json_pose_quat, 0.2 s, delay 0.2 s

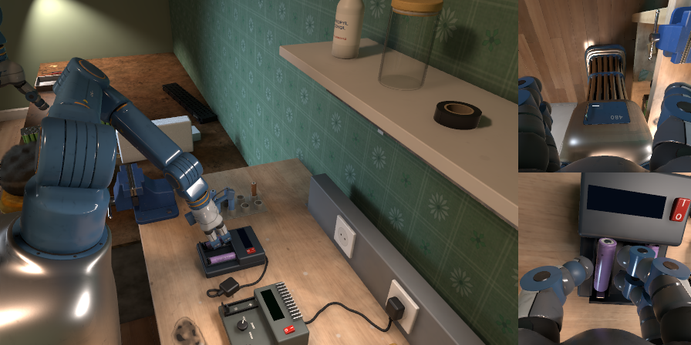R 179 -444 69, -4 -33 -94, -100 -5 6, 22, tips 0 -23 116, 15 21 118, -15 21 117. L 448 -7 382, 0 0 -100, 0 -100 0, 115, tips 0 72 116, 15 -71 117, -15 -71 117. Camera -625 -254 787, 79 -30 -54, -35 -94 1
{"right": {"position": [0.179, -0.444, 0.069], "rotation": [0.136, 0.718, -0.675, 0.099], "gripper": 0.022, "thumb": [0.000, -0.023, 0.116], "index": [0.015, 0.021, 0.118], "middle": [-0.015, 0.021, 0.117]}, "left": {"position": [0.448, -0.007, 0.382], "rotation": [0.000, 1.000, 0.000, 0.000], "gripper": 0.115, "thumb": [0.000, 0.072, 0.116], "index": [0.015, -0.071, 0.117], "middle": [-0.015, -0.071, 0.117]}}

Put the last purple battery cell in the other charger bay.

{"right": {"position": [0.181, -0.457, 0.072], "rotation": [0.140, 0.832, -0.534, 0.052], "gripper": 0.020, "thumb": [0.000, -0.021, 0.116], "index": [0.015, 0.019, 0.118], "middle": [-0.015, 0.019, 0.117]}}
